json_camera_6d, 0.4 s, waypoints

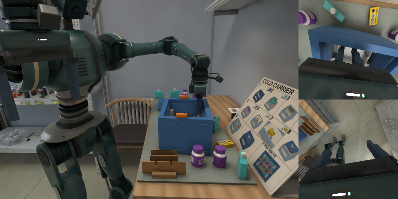R -186 3 333, 5 95 31, -49 29 -82, 110. L 225 43 817, 6 95 31, -21 31 -93, 23. Base. Camera 445, -5 -95 -31
{"right": {"position": [-0.186, 0.003, 0.333], "rotation": [0.870, 0.110, -0.480, -0.490, 0.291, -0.822], "gripper": 0.110}, "left": {"position": [0.225, 0.043, 0.817], "rotation": [0.976, 0.009, -0.220, -0.211, 0.314, -0.926], "gripper": 0.023}, "base": [0.000, 0.000, 0.000]}

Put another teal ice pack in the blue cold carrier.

{"right": {"position": [-0.186, 0.003, 0.333], "rotation": [0.870, 0.110, -0.480, -0.490, 0.291, -0.822], "gripper": 0.110}, "left": {"position": [0.233, -0.022, 0.800], "rotation": [0.997, -0.076, 0.008, 0.030, 0.303, -0.952], "gripper": 0.034}, "base": [0.000, 0.000, 0.000]}
